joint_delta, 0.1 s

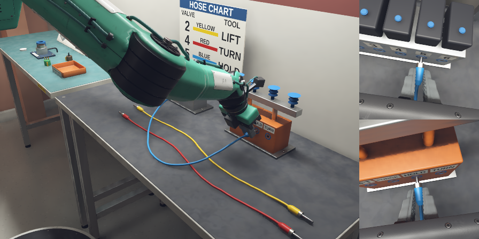R joints 31 57 -58 84 42 -41 -144, 626 -453 68, 52 0 -85, 0 -100 0, 14. L joints 62 1 -105 69 -147 64 91, 624 -90 68, 52 1 -86, 0 -100 -1, 13. Torso joints 880. Base. Camera -83 -1027 581, 54 70 -47, 79 -61 0

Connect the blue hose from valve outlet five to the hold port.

R515485497475513502480486 L501494505474510483480487 B500500500
